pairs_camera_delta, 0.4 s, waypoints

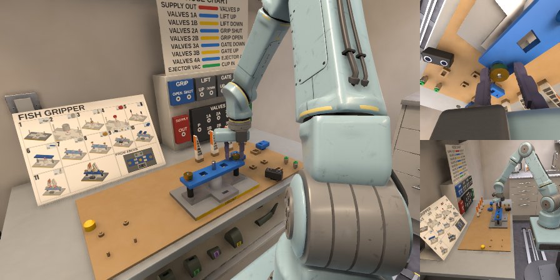R 94 46 697, 5 93 37, -100 6 0, 33. Base. Camera 410, -6 -93 -37

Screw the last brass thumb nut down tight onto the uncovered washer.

position x=-1 y=+0 z=+0 rotation rx=-0.5 ry=+0.1 rz=+0.1 grip=-18 | base forward=+0 left=+0 turn_left=+0.0
